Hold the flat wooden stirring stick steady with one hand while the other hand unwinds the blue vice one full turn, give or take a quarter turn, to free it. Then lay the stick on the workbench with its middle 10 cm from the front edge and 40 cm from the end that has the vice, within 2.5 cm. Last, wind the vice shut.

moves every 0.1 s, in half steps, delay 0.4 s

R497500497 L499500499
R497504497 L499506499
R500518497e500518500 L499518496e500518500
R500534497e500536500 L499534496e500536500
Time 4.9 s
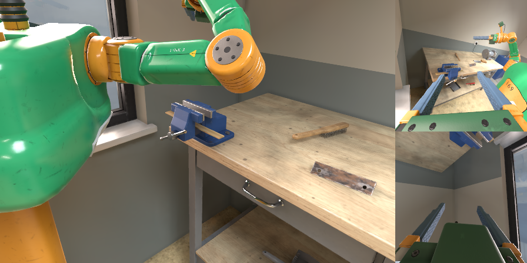C525 R509508442513535593402490518080e514517347 L406521447596525508518459410080e341548413

R500548497e499546499 L499548499e499546499
R499554499e498548494 L499554499e500550494
R497548497e497544497 L499548499e500546497
R497540497e500542500 L499540496e500542500
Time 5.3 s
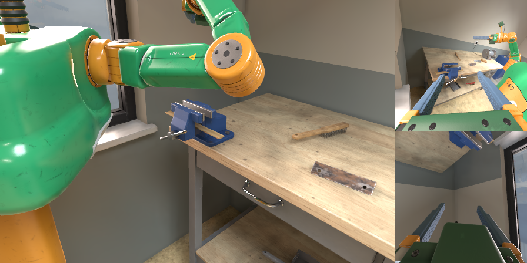C525 R509511442513535593402490518080e514518347 L406524447596525508518459410080e341549412

R499534496e503540503 L499534496e500538503
R500522497e504532507 L499524499e501528507
L499508499
hold
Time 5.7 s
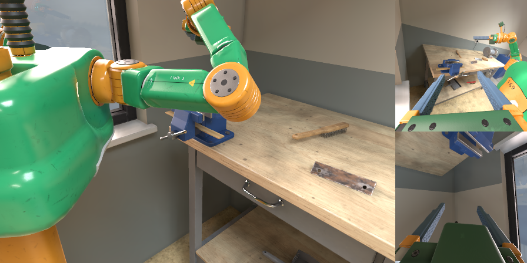C525 R509522442513535593402490518080e514530346 L406536447596525508518459410080e341562412

hold
hold
hold
R503512497498510510470 L511514501503498500460
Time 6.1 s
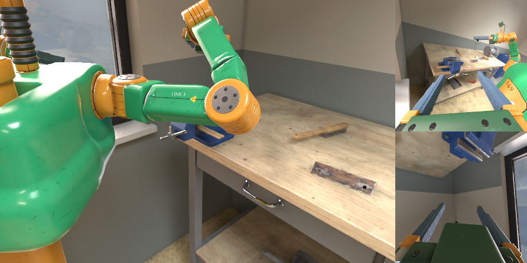C525 R509525442513536593402490517080e514534347 L406539447596525508518459411080e341565413

R506524498493520519500 L525526502506496500460
R510534496490528531500 L535534501508496501460
R513540494486534536500 L538538501510494499460
R513544494486538539500 L542544503511492501466
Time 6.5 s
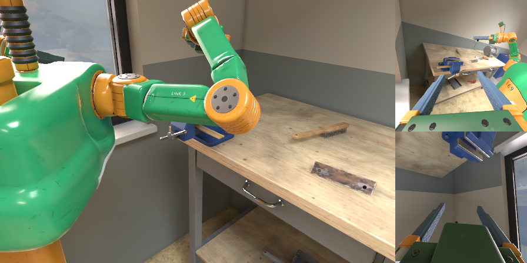C525 R509525442513536592402489518079e514534347 L407539447596525509518460410080e341565413

R513546494486540542500 L546548504511492501500
R513548494485540543500 L549550504513492502500
R510548494485540543500 L549550504513492502500
R509548492485542543500 L549550504511492501500
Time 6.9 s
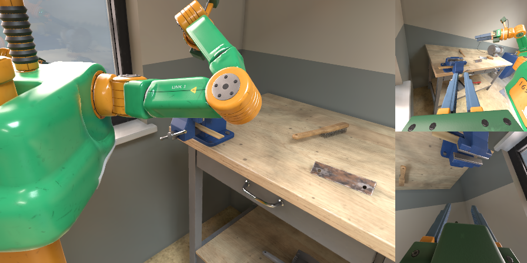C525 R512533442523547585414470540050e515530349 L415547448596525514522465409003e343571410

R507548493486542542500 L551550506511492501500
R505548493486540542500 L551550506513492502500
R505546493485540543500 L549550504513490502500
R505546493485542543500 L549552504513490502500
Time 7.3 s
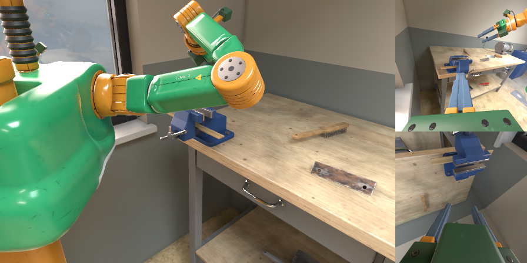C525 R515545441529567569447451569050e517525357 L427559450594524523528475408000e350580405

R502546493486540542500 L549550507513492502500
R499544496486540542500 L548550509511492501500
R497544497486540542500 L546552507511492501500
R497544497486540542500 L548552509513490502500
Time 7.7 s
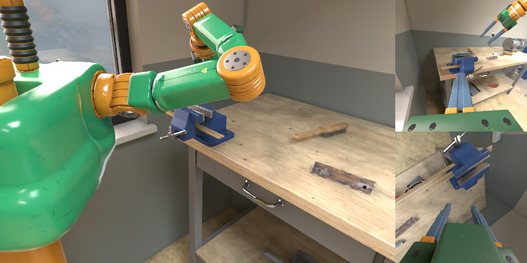C525 R516554440524580554482448584050e519525363 L437569451593522530534482408000e355585402

R496544498486540542500 L548550509513490502500
R494542500486540542500 L545548508511492501500
R492542499486540542500 L541546510510492502500
R490540501485540540500 L536540511507494502500
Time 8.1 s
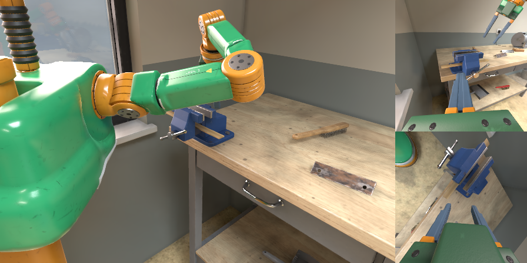C525 R516564440510591540524459588050e521527369 L448579453591520537539491408000e363590396

R489538502485538537500 L529534509504496502500
R488542505490528528500 L524528509
R490542506495518518500 L518522505
R491524502 L508512503
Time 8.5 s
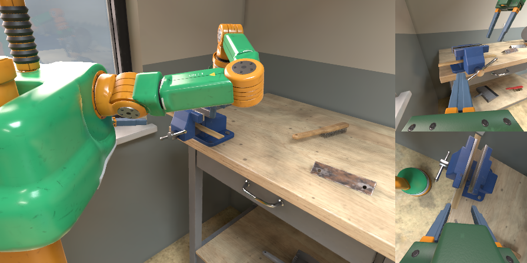C525 R515575440488595528563485577050e522533375 L459590456588517544544499410000e373593392

R496506498
hold
hold
R499500499
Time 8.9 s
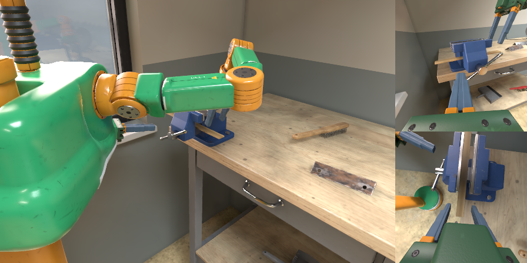C525 R514583442477594525574500567050e522535376 L464595457588517545545500411000e376592393

hold
L497500497
hold
hold
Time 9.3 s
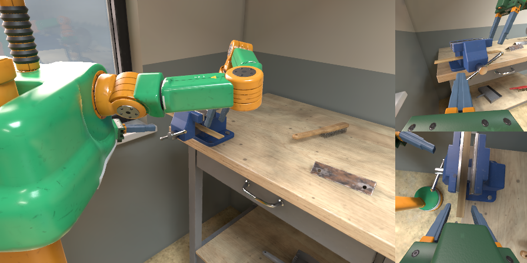C525 R514583442477594526574500567050e522535376 L464595457588517544545500411000e376592394

hold
R496514501 L507504502502500496500
R494530505500502500492 L517510507505500493500
R493536507 L521510511503500492500
R493534507 L521508511503500492500
